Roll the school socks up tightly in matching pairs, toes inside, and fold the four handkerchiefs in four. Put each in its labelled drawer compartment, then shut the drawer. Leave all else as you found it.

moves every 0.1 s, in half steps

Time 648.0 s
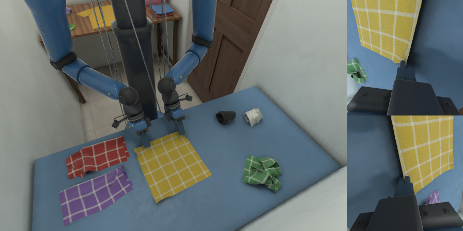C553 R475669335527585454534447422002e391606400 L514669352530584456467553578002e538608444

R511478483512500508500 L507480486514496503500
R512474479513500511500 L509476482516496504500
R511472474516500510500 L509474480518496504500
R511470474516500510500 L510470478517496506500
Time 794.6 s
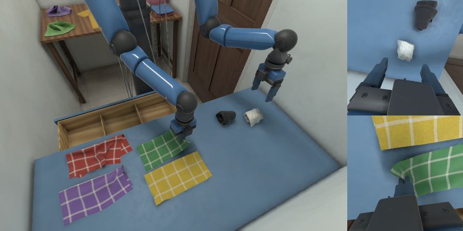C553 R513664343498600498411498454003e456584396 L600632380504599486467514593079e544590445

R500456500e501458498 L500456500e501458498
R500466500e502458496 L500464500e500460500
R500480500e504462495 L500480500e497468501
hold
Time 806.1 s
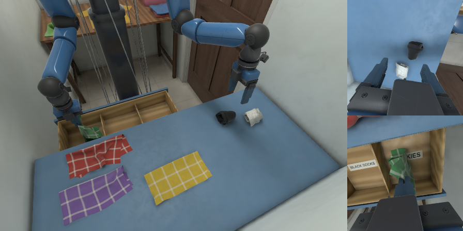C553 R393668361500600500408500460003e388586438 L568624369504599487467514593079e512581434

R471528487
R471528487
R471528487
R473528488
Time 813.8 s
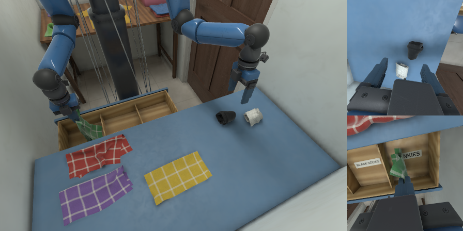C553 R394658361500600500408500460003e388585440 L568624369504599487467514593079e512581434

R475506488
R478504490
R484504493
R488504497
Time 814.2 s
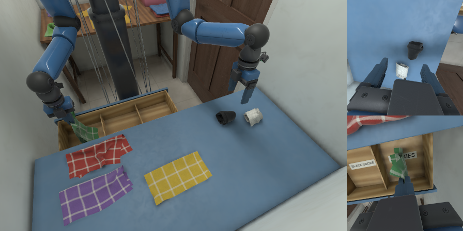C553 R389659359500600500408500460003e390586438 L568624369504599487467514593079e512581434

R494500499
R498498499
hold
R500500500
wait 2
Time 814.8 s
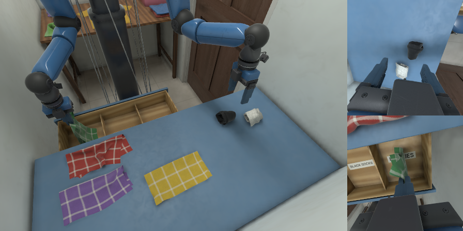C553 R388660359500600500408500460003e390586438 L568624369504599487467514593079e512581434

R504494502
R509488504
R516482509
R520478509
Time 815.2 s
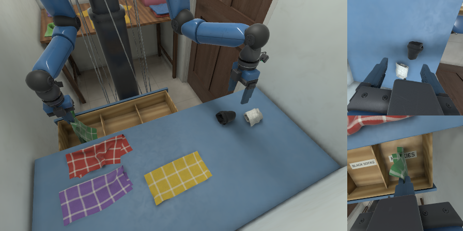C553 R390657360500600500408500460003e389586439 L568624369504599487467514593079e512581434

R525478512
R529480513
R536484517
R541488521
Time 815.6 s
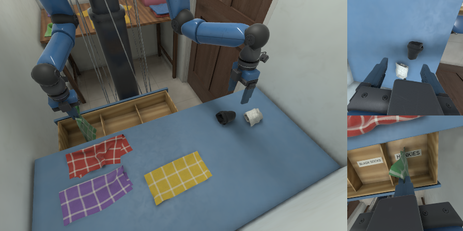C553 R397653363500600500408500460003e386585442 L568624369504599487467514593079e512581434

R536492517
R527498512
R511512505
R496528498
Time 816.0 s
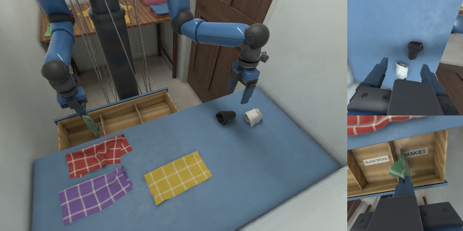C553 R403653365500600500408500460003e383584442 L568624369504599487467514593079e512581434

R489536495
R484534493
R478530490
R475528488
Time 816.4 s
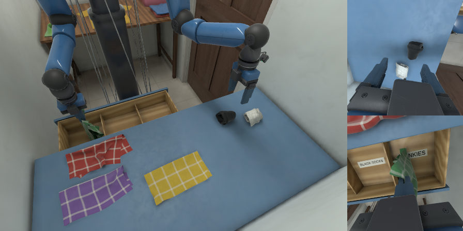C553 R399661364500600500408500460003e385585441 L568624369504599487467514593079e512581434

R471526487
R471526487
R473526488
R473526488
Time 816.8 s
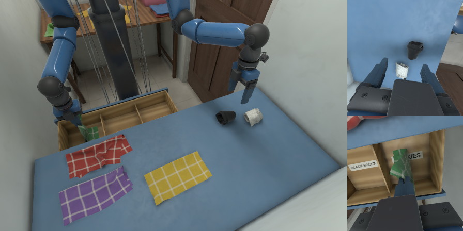C553 R393667361500600500408500460003e388586438 L568624369504599487467514593079e512581434

R473526488
R473526488
R474526490
R475526488
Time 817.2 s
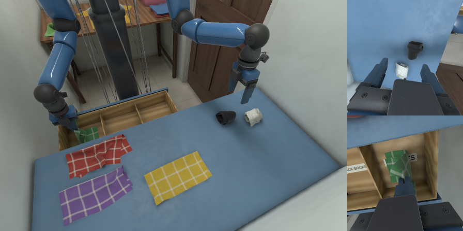C553 R387673358500600500408500460003e390587433 L568624369504599487467514593079e512581434

R473526488
R473526488
R475526488
R475526488
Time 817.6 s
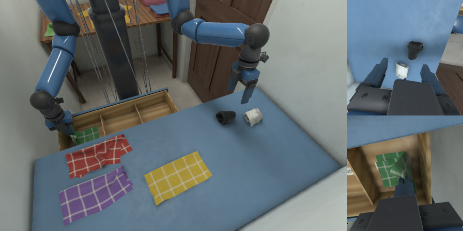C553 R382678356500600500408500460003e391588428 L568624369504599487467514593079e512581434

R476524489
R480522491
R484518493
R488512497
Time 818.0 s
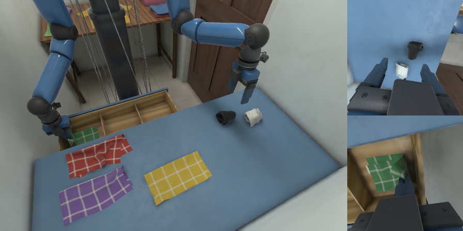C553 R377684354500600500408500460003e391588423 L568624369504599487467514593079e512581434

R495504498
hold
hold
R505500502
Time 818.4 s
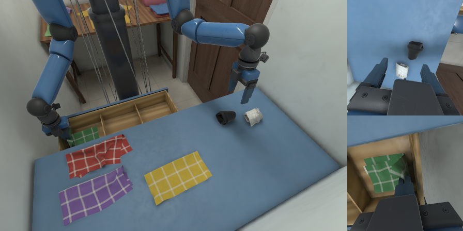C553 R376685353500600500408500460003e391588422 L568624369504599487467514593079e512581434

R512502508
R517502512
R520504514
R525508513
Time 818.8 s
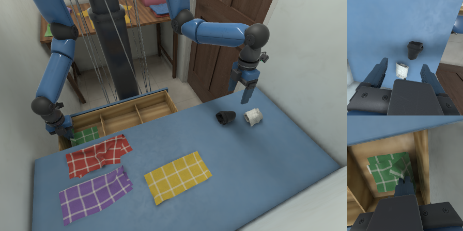C553 R379686355500600500408500460003e391588425 L568624369504599487467514593079e512581434

R526514514
R527518512
R525522512
R522524510
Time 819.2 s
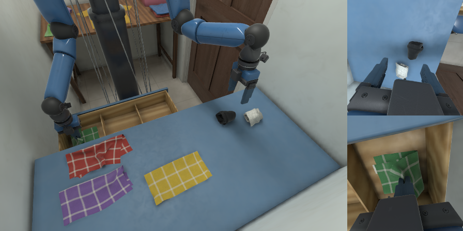C553 R385690358500600500408500460003e390588426 L568624369504599487467514593079e512581434

R520524509
R521526507
R518528508
R514526508
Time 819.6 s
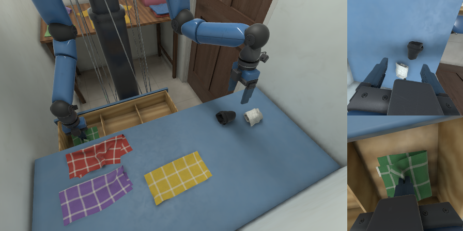C553 R390696360500600500408500460003e389588423 L568624369504599487467514593079e512581434

R511522505
R508518501
R505514502
hold
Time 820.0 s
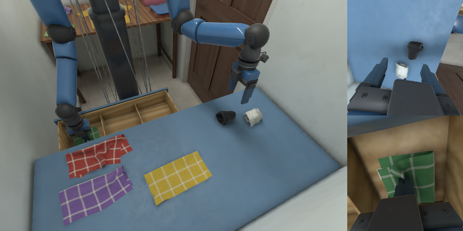C553 R392700361500600500408500460003e389588421 L568624369504599487467514593079e512581434

hold
R500500500
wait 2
R500504500
R502508501500498500500
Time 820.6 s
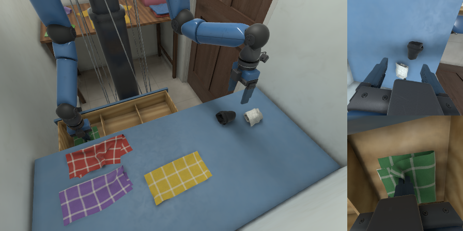C553 R392701361500600500408500460003e389588420 L568624369504599487467514593079e512581434

R502508501
R502508501
hold
R500502500
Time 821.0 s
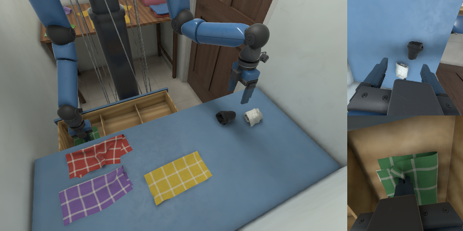C553 R392702361500600500409500459003e389588419 L568624369504599487467514593079e512581434

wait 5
R500502500
hold
R500502500
R500504500502500501511
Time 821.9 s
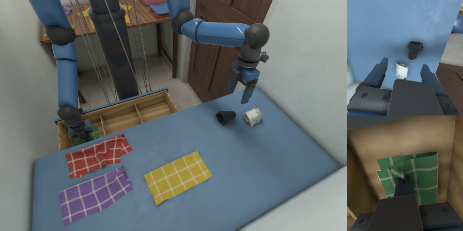C553 R392703361500600500409500459003e389588418 L568624369504599486467514593079e512581434

R500502500
R500502500500500500500
hold
hold
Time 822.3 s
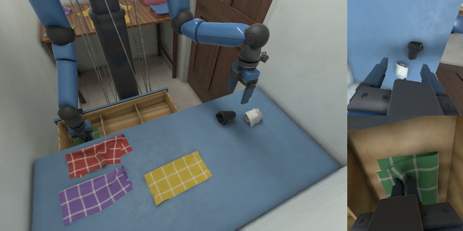C553 R392703361500600500409500459013e389588418 L568624369504599487467514593079e512581434

R499500502
hold
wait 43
R500500500500500500507
R504500502
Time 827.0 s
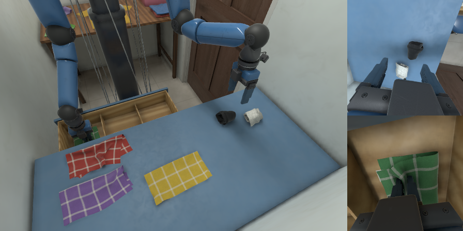C553 R392703361500600500409500459014e389588418 L568624369504599487467514593079e512581434

R509500504500500500514
R509500504
R507500503500500500508
R507500503
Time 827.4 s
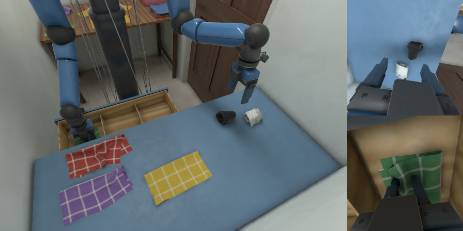C553 R394703362500600500409500459034e389588419 L568624369504599487467514593079e512581434

R507500503500500500507
R507502503
R507502503500500500505
R507500503
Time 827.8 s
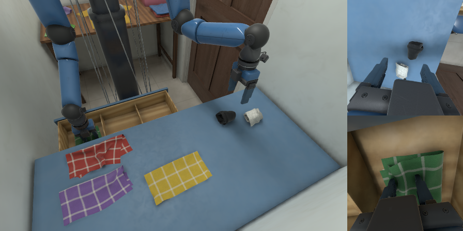C553 R396703363499600500409500459046e389588420 L568624369504599487467514593079e512581434

R507502503
R507502503
R505500502
hold
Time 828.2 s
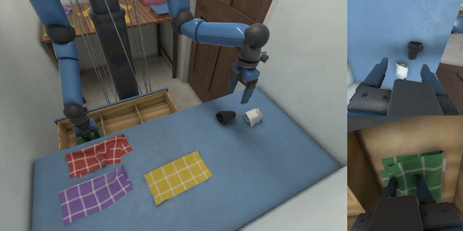C553 R397703363499600500409500459046e389588420 L568624369504599487467514593079e512581434

R502502501
hold
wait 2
R500490500
R497480501
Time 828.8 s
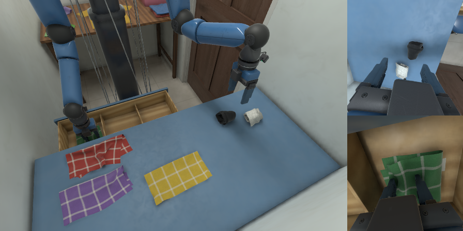C553 R397701363500600500409500459046e389588421 L568624369504599487467514593079e512581434

R498468499501502498500
R500456500501502498503
R500448500
R500446500500500500504
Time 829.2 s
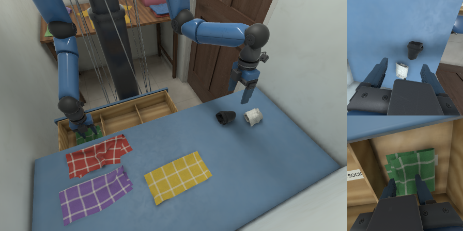C553 R397691363500600500408501460046e388588428 L568624369504599487467514593079e512581434

R498444499
R497442497500500500507
R497442497
R495444496
